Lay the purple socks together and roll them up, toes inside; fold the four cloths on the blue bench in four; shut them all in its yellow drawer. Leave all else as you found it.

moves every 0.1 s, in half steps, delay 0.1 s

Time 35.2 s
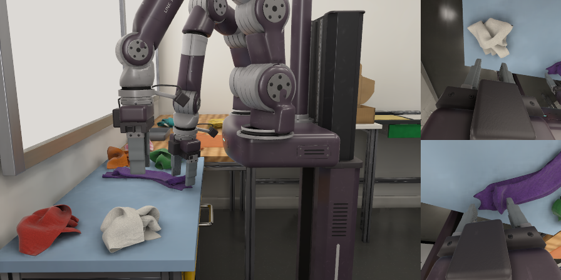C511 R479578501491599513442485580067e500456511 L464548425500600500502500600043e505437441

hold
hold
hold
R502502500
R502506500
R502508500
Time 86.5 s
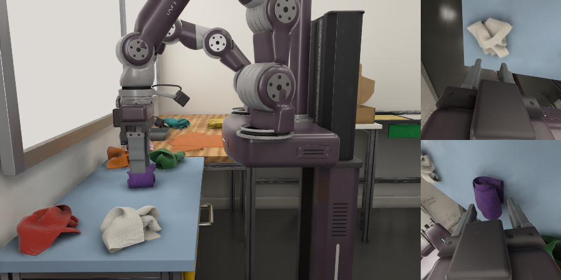C511 R446570516522584450466555577070e471463546 L464548425500600500502500600043e508440442

R498470510528500512500
R504474496530502512500
R508478486532504512500
R510482482530504512500
R510482482528504512500
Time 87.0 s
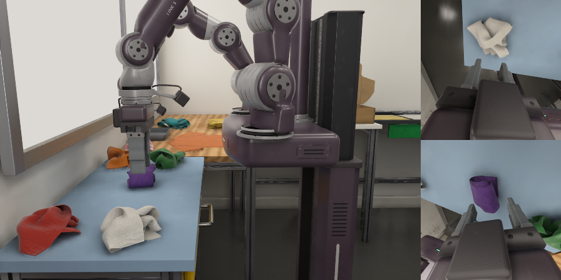C511 R446564516511596475464528589070e481452537 L464548425500600500502500600043e508440442

R510482480528506512500
R508482482528506512500
R508486486522504510500
R504488490516504506500
hold
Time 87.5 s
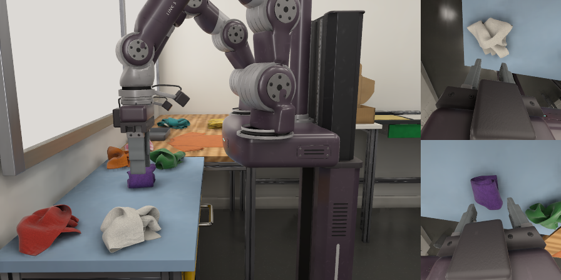C511 R448559511500600498467502594070e488448528 L464548425500600500502500600043e508440442

hold
R504500502500500500500
hold
hold
hold
